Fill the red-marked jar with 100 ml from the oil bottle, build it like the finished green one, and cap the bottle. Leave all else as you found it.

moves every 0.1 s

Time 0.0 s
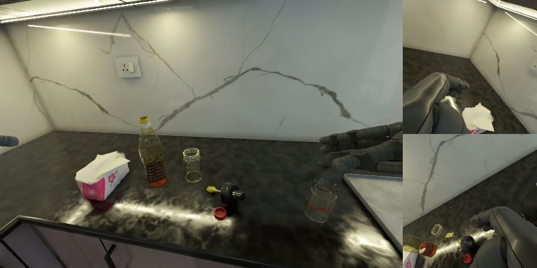C526 R547537304415539536547526584096t515488623i521606624m504606625r487607622l472604602e623568235 L413524308530545584593506464096t515512623i521394624m504394625r487393622l472396602e368546221 E522518

R501500500 L501499500
R501497500 L501498500
R500492499e499493498 L500493499e500493497
R500486499e498486496 L500486499e499485495
R500480498501500500500e497480493 L500480498501500500500e498477495
R500476498e497477493 L500476498e498471494
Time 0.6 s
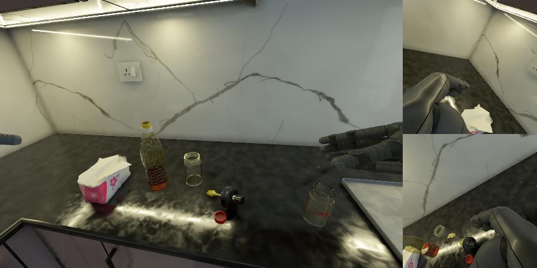C525 R548537306415539536547525584096t515488623i521606624m504606625r487607622l472604602e623568236 L414524310530544584593506464096t515512623i521394624m504394625r487393622l472396602e368545222 E522518

R500470499e496472495 L500471499e498465493
R501472501e496472495 L500470500e498464494
R501476501e497474494 L501474501e498467497
R501478501e497477494 L502477502e497471499
R502479501e497478494 L502479502e497473500
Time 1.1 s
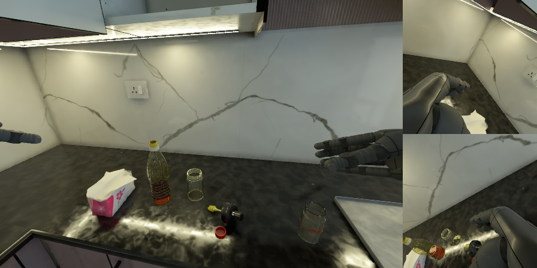C522 R551537312415539536548525584096t515488623i521606624m504606625r487607622l472604602e624569239 L417525317530544585593506464096t515512623i521394624m504394625r487393622l472396602e370543227 E522518

R501478502e497477495 L501477501e497473501
R501478502e497476495 L501477501e496473502
R501476501e497475495 L501475501e496472503
R502477501e498475495 L502476502e496472504
R502477501e498475496 L502476502e497473504
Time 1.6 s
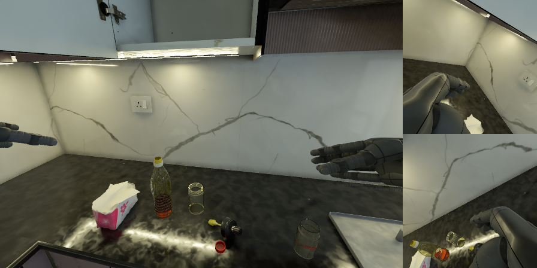C520 R553539317415539536548525584096t515488623i521606624m504606625r487607622l472604602e625570242 L419527322531544585593506463096t515512623i521394624m504394625r487393622l472396602e371543234 E522518

R502478502e498477497 L502478502499500500500e497475505
R502478502e498477497 L501478502e497477505
R501480502e498478497 L501479502e497478505
R501480501499500500500e499478497 L501478501e497478505
R501479501e499477497 L502478501e497477506
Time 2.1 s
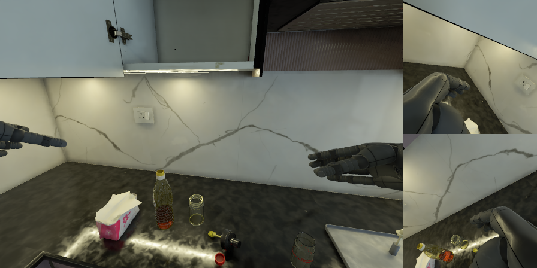C519 R554541321415539536548525584096t515488623i521606624m504606625r487607622l472604602e626571244 L421528326531544584593505463096t515512623i521394624m504394625r487393622l472396602e370543239 E522518

R502477501e499475497 L502477502e497477507
R502479502e500477497 L502479502e497478507
R502483502e500480496 L502482502e497482506
R501489501e500487497 L501488501e499488504
L501494501e499496505
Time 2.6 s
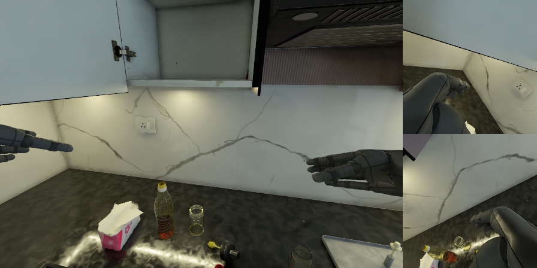C518 R555543323415539536548526584096t515488623i521606624m504606625r487607622l472604602e626572244 L422530328531544584593506463096t515512623i521394624m504394625r487393622l472396602e370545244 E522518

hold
hold
L501498500
hold
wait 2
R500499500499500502500
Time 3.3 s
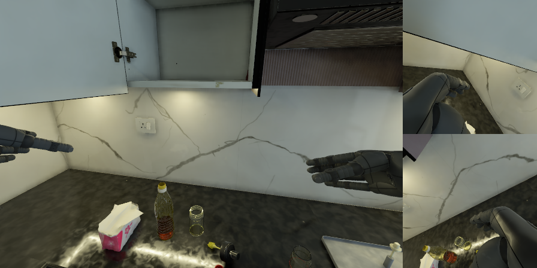C518 R555543323415539536548526584096t515488623i521606624m504606625r487607622l472604602e626572244 L422530328531544584593506463096t515512623i521394624m504394625r487393622l472396602e370545245 E522518

R498498500499499504500
R495497498498498506500
R493496497497496508500e500501500
R490495496496495511500e500502500
R488494495495495514500e501502498
